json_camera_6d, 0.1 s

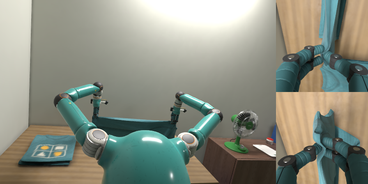R 279 242 1418, -17 90 39, 12 41 -90, 0, tips 0 -8 145, 12 8 146, -12 7 146. L -317 176 1315, -16 90 39, 11 41 -90, 0, tips 0 11 145, 12 -4 147, -12 -4 146. Base. Camera 669, 14 -97 -18
{"right": {"position": [0.279, 0.242, 1.418], "rotation": [0.979, 0.107, 0.176, 0.117, 0.415, -0.902], "gripper": 0.000, "thumb": [0.000, -0.008, 0.145], "index": [0.012, 0.008, 0.146], "middle": [-0.012, 0.007, 0.146]}, "left": {"position": [-0.317, 0.176, 1.315], "rotation": [0.981, 0.107, 0.164, 0.107, 0.413, -0.905], "gripper": 0.000, "thumb": [0.000, 0.011, 0.145], "index": [0.012, -0.004, 0.147], "middle": [-0.012, -0.004, 0.146]}, "base": [0.000, 0.000, 0.000]}

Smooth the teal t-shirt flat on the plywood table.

{"right": {"position": [0.279, 0.226, 1.431], "rotation": [0.980, 0.108, 0.167, 0.105, 0.431, -0.896], "gripper": 0.000, "thumb": [0.000, 0.014, 0.133], "index": [0.012, -0.009, 0.138], "middle": [-0.012, -0.009, 0.138]}, "left": {"position": [-0.319, 0.160, 1.327], "rotation": [0.980, 0.114, 0.166, 0.102, 0.427, -0.898], "gripper": 0.000, "thumb": [0.000, -0.012, 0.133], "index": [0.012, 0.014, 0.137], "middle": [-0.012, 0.012, 0.137]}, "base": [0.000, 0.000, 0.000]}
